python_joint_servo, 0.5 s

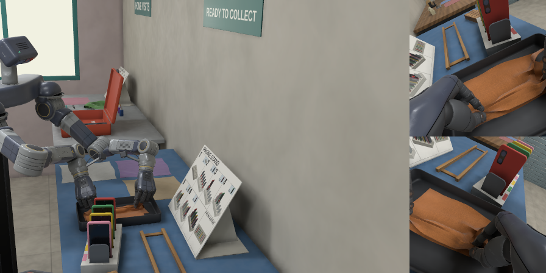R joints 27 82 -109 110 46 -96 154, 451 -120 30, 20 20 -96, 51 -86 -7, 0, tips 15 38 125, 17 51 126, 6 45 63, -10 43 56, -22 42 51. L joints -4 58 -26 45 53 -80 -31, 585 -41 33, -27 -8 -96, -51 86 7, 0, tips 15 -37 125, 17 -51 126, 7 -45 63, -10 -43 56, -22 -41 51. Torso joints 518. Base. Camera 1176 -1644 820, -19 94 -28, 98 21 4
right.servo_j([0.475, 1.433, -1.899, 1.925, 0.802, -1.682, 2.683])
right.gripper.move(0.000)
right.move_thumb(0.015, 0.038, 0.125)
right.move_index(0.017, 0.051, 0.126)
right.move_middle(0.006, 0.045, 0.063)
right.move_ring(-0.010, 0.043, 0.056)
right.move_little(-0.022, 0.042, 0.051)
left.servo_j([-0.077, 1.020, -0.448, 0.787, 0.918, -1.405, -0.537])
left.gripper.move(0.000)
left.move_thumb(0.015, -0.037, 0.125)
left.move_index(0.017, -0.051, 0.126)
left.move_middle(0.007, -0.045, 0.063)
left.move_ring(-0.010, -0.043, 0.056)
left.move_little(-0.022, -0.041, 0.051)
torso.move(0.518)
base.move(0.000, 0.000, 0.000)

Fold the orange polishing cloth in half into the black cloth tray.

right.gripper.move(0.020)
right.move_thumb(0.015, 0.023, 0.124)
right.move_index(0.015, 0.070, 0.125)
right.move_middle(0.006, 0.044, 0.073)
right.move_ring(-0.010, 0.040, 0.065)
right.move_little(-0.021, 0.039, 0.060)
left.gripper.move(0.020)
left.move_thumb(0.015, -0.023, 0.125)
left.move_index(0.015, -0.071, 0.126)
left.move_middle(0.007, -0.043, 0.072)
left.move_ring(-0.010, -0.040, 0.063)
left.move_little(-0.021, -0.039, 0.059)
